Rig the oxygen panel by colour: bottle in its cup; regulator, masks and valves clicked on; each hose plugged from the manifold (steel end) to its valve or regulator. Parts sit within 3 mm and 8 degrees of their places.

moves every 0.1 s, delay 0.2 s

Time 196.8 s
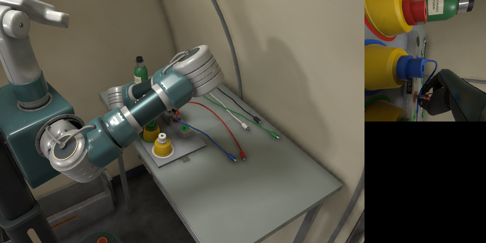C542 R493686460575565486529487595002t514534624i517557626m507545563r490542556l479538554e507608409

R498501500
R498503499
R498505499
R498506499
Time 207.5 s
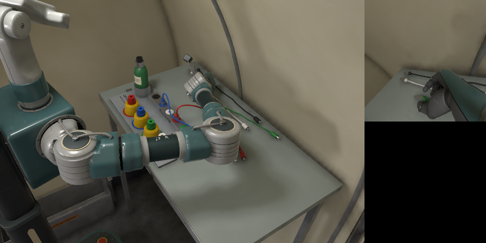C542 R514695515460569560583500555014t515527624i515567625m506543574r490540566l479539559e520648391

hold
R499502500
Rt499500500
R499501500
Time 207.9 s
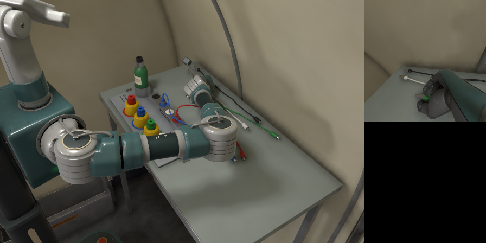C542 R513699517460570560583500555013t516527624i515567625m506543574r490540566l479539559e520649394

R499502500t499505500i500496500
hold
R498503499t499505500i500495500
R498504499t499505500i500495500
Rt499505500i500495500
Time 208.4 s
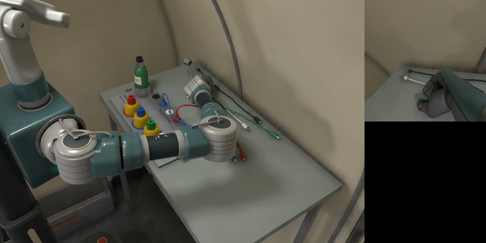C542 R513699517460569560583500555010t516529625i516565626m506543574r490540566l479539559e520649394

R499503500t498505500i500494500
Rt498506500i500493500
R498504500t499502499i500497499
R498502499t500514495i502487495m500500498r500500499l500500499
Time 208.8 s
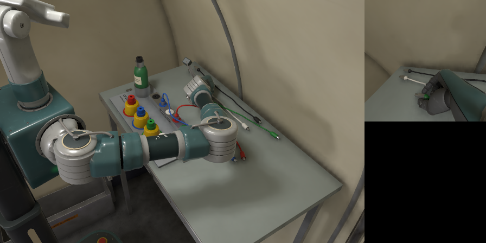C542 R514699517461569560583500555003t517534625i516561626m506543574r490540566l479539559e520650394

R498499499t501525489i504476488m500500497r500500497l500500497
R498493499t503531485i506470484l501500497
R498487500t502527488i504473487m500500497r500500497
R498483500t502518493i501481492m500500497r500500497l501501498
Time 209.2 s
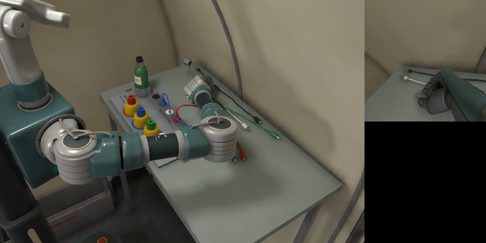C542 R513699517460570560583500555001t517536624i517559626m506543573r490540565l479539558e520649394

R498482500t502513495i502486495m500500497l501500498
R498485500m500500497r500500497l500500498
Rm500500497r500500497l500500498
Rm500500497l500500498
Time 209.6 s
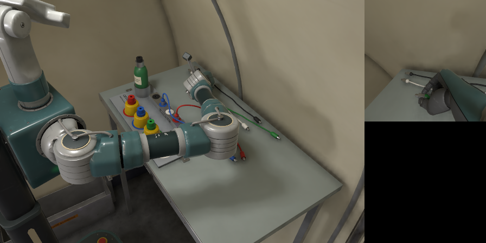C542 R513693517460570560584500555001t515535624i516558625m507544569r490540561l479540555e520646393

R499500500m500500497r500501497l500501498
hold
Rm500500498l501498502
hold
hold
